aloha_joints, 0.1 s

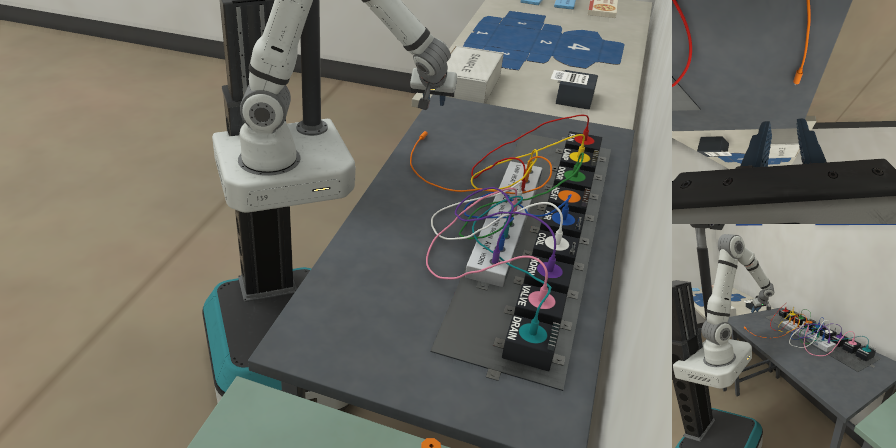R joints -70 12 124 53 49 63, 78 451 162, -53 32 -79, -51 -86 0, 29. Torso joints 479. Base. Camera 1651 -252 994, -78 21 -59, 26 96 0
[-1.229, 0.217, 2.168, 0.926, 0.854, 1.097, 0.26, 0.479, 0.000, 0.000, 0.000]

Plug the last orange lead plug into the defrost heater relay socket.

[-1.212, 0.258, 2.373, 1.394, 0.801, 0.709, 0.26, 0.479, 0.000, 0.000, 0.000]
